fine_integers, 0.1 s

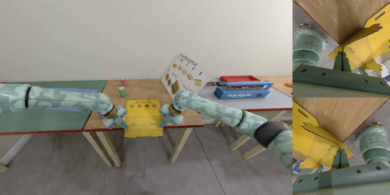R 479 -108 892, 1 40 -92, -62 -72 -32, 2. L 480 94 893, 0 -41 -91, 61 -72 33, 2. Base. Camera 159 -4 1363, 77 -4 -64, -5 -100 0
47923,-10819,89219,-25915,9058,1794,175,48036,9408,89299,25860,8890,-1872,174,0,0,0

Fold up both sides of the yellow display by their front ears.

48921,-10080,89364,-23699,14280,3059,0,48963,8649,89352,23823,14223,-3150,0,-11,6,-1
